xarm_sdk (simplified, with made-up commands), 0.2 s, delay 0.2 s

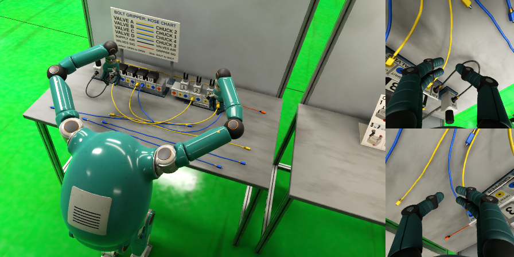R 543 -353 136, -2 2 -100, 68 73 0, 22, tips 0 -20 145, 12 19 146, -12 20 147. L 547 271 131, -2 9 -100, -68 73 8, 22, tips 0 20 145, 12 -19 146, -12 -19 146. Base. Camera -707 -496 1293, 67 14 -73, 29 -95 8
right.set_servo_cartesian([543.0, -352.7, 136.4, 179.9, -1.4, 136.9])
right.set_gripper_position(151)
right.move_thumb(0.0, -20.1, 145.4)
right.move_index(11.5, 19.2, 146.2)
right.move_middle(-11.5, 19.5, 146.6)
left.set_servo_cartesian([547.1, 271.4, 131.1, 175.2, 2.6, -137.2])
left.set_gripper_position(148)
left.move_thumb(0.0, 20.1, 145.4)
left.move_index(11.5, -18.9, 146.5)
left.move_middle(-11.5, -19.1, 146.4)
base.move(0.0, 0.0, 0.0)

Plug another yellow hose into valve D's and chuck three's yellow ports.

right.set_servo_cartesian([507.3, -429.3, 134.7, 180.2, -1.2, 120.6])
right.set_gripper_position(150)
right.move_thumb(0.0, -20.5, 145.4)
right.move_index(11.5, 18.8, 146.6)
right.move_middle(-11.5, 19.7, 146.6)
left.set_servo_cartesian([496.6, 251.6, 131.9, 176.8, 1.7, -119.6])
left.set_gripper_position(149)
left.move_thumb(0.0, 20.5, 145.4)
left.move_index(11.5, -19.0, 146.4)
left.move_middle(-11.5, -19.2, 146.3)
base.move(0.2, 0.0, 0.0)
